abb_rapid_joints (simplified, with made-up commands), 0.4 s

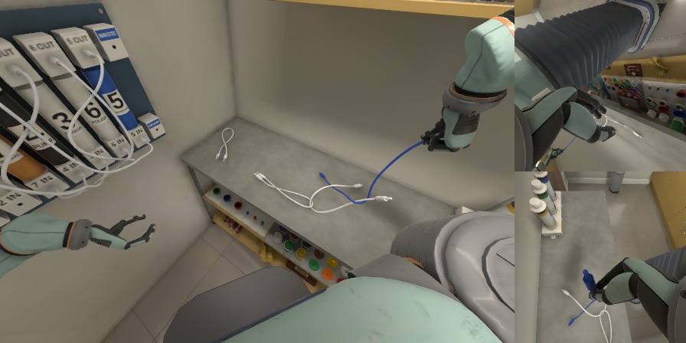R joints 103 130 -83 132 -130 137 -14, 234 -494 1250, 55 -37 -75, -79 5 -61, 0, tips 13 34 105, 14 45 106, 6 38 53. L joints 25 74 -40 114 -73 60 -8, 379 196 1024, 59 -71 -39, 79 42 44, 25, tips 13 -20 105, 18 -58 105, 4 -59 105. Torso joints 364. Base. Head -20 48. Camera 78 -28 1492, 61 -23 -76, -34 -94 1
T_ROB_R: MoveAbsJ [102.7,130.1,-82.6,132.4,-130.2,136.8,-14.4], v10, fine, tool0;
T_ROB_R: g_MoveTo 0.0;
T_ROB_R: Set_thumb [13.3,33.8,105.0];
T_ROB_R: Set_index [13.7,44.8,106.0];
T_ROB_R: Set_middle [5.5,37.8,52.9];
T_ROB_L: MoveAbsJ [24.7,73.8,-40.5,113.6,-73.4,60.2,-8.1], v10, fine, tool0;
T_ROB_L: g_MoveTo 25.2;
T_ROB_L: Set_thumb [12.6,-20.5,104.6];
T_ROB_L: Set_index [17.7,-58.1,104.8];
T_ROB_L: Set_middle [3.6,-58.6,105.1];
Set_torso [364.1];
Set_base [0.0,0.0,0.0];
Set_head [-20.0,47.9];

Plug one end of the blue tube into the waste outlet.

T_ROB_R: MoveAbsJ [105.0,124.2,-75.9,130.4,-128.2,140.4,-12.3], v150, fine, tool0;
T_ROB_R: Set_thumb [15.9,62.3,90.8];
T_ROB_R: Set_index [19.8,15.3,89.7];
T_ROB_R: Set_middle [5.5,37.8,52.4];
T_ROB_L: g_MoveTo 25.4;
T_ROB_L: Set_thumb [12.4,-20.0,103.9];
T_ROB_L: Set_index [17.8,-58.4,104.4];
Set_base [0.1,0.1,0.0];
